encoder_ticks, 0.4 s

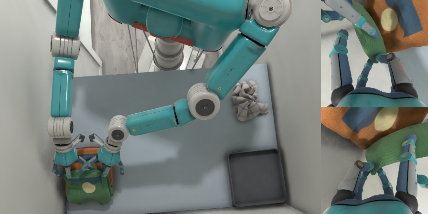R joints 41 12 -18 66 17 -50 -12, 686 -169 940, 74 20 -64, 48 52 71, 1, tips 0 -3 120, 83 0 119, 0 11 124, -24 0 124. L joints 62 -1 -64 49 4 -54 105, 640 -52 943, 80 -10 -58, -56 -47 -69, 1, tips 0 6 121, 75 0 122, 0 -8 125, -75 0 122. Torso joints 554. Base. Camera 462 113 1932, -12 -4 -99, -33 94 0
2511,2187,1844,2795,2239,1481,1913,1,0,-3,120,83,0,119,0,11,124,-24,0,124,2756,2035,1325,2609,2095,1436,3243,1,0,6,121,75,0,122,0,-8,125,-75,0,122,554,0,0,2048

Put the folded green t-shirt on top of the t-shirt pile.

2490,2201,1835,2836,2248,1416,1908,0,0,24,94,85,0,118,0,-32,76,-24,0,124,2731,2042,1336,2654,2122,1414,3231,0,0,-23,96,75,0,122,0,36,73,-75,0,121,554,0,0,2048
